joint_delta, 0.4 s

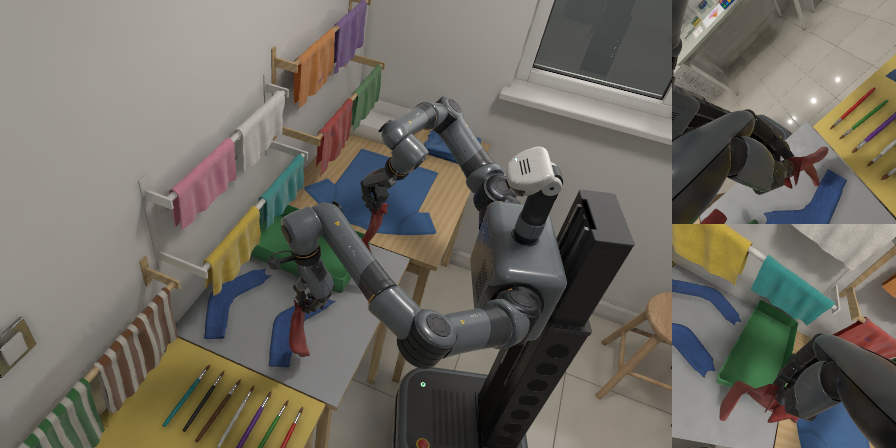R joints 97 78 -60 117 -87 107 -89, 422 -140 322, -16 9 -98, 83 -52 -18, 0, tips 16 44 121, 24 56 125, 6 56 124, -13 51 121. L joints 101 64 -75 91 117 -112 -149, 573 205 294, 35 -14 -93, 86 -35 38, 0, tips 19 -47 120, 25 -62 126, 6 -55 124, -13 -51 121. Torso joints 548. Base. Camera 465 1039 1346, 4 -73 -68, -99 -12 7

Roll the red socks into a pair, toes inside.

Rt504525487i498482492m500491496r500500500 L483512500549501526532500t502479488i498522491m500507496r500500500 B500500500
